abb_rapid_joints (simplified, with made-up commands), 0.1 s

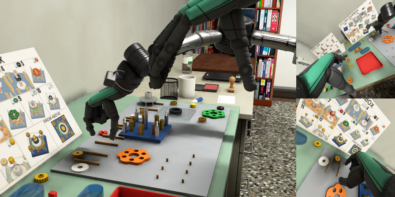R joints 117 15 -105 73 -113 71 -102, 689 -31 78, -1 0 -100, 97 -24 -1, 28, tips 15 17 124, 15 76 125, 6 44 74, -10 40 66, -21 39 60. L joints 116 82 -53 126 93 -100 43, 423 292 307, 0 0 -100, -100 0 0, 96, tips 15 12 123, 21 -106 124, 4 -106 125, -13 -107 122, -28 -104 102. Torso joints 130. Base. Camera 401 732 408, 21 -94 -28, -98 -22 1
T_ROB_R: MoveAbsJ [116.5,15.3,-105.1,72.9,-113.1,71.1,-101.7], v10, fine, tool0;
T_ROB_R: g_MoveTo 27.7;
T_ROB_R: Set_thumb [14.9,17.3,124.5];
T_ROB_R: Set_index [15.2,76.3,125.2];
T_ROB_R: Set_middle [6.5,43.6,73.9];
T_ROB_R: Set_ring [-9.7,40.2,66.0];
T_ROB_R: Set_little [-21.3,39.4,59.7];
T_ROB_L: MoveAbsJ [116.4,82.0,-53.4,126.3,92.9,-100.1,43.3], v10, fine, tool0;
T_ROB_L: g_MoveTo 96.0;
T_ROB_L: Set_thumb [15.1,12.0,123.1];
T_ROB_L: Set_index [21.1,-105.7,124.2];
T_ROB_L: Set_middle [4.0,-106.2,125.3];
T_ROB_L: Set_ring [-12.5,-106.9,121.6];
T_ROB_L: Set_little [-28.1,-104.4,102.2];
Set_torso [130.4];
Set_base [0.0,0.0,0.0];

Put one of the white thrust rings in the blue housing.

T_ROB_R: MoveAbsJ [113.3,6.1,-104.6,60.8,-113.0,68.0,-105.7], v500, fine, tool0;
T_ROB_R: Set_thumb [15.0,16.8,124.4];
T_ROB_R: Set_index [15.3,76.3,125.2];
T_ROB_R: Set_middle [6.5,43.7,74.0];
T_ROB_R: Set_ring [-9.8,40.3,65.4];
T_ROB_R: Set_little [-21.1,39.3,59.7];
Set_base [0.0,-0.1,0.0];
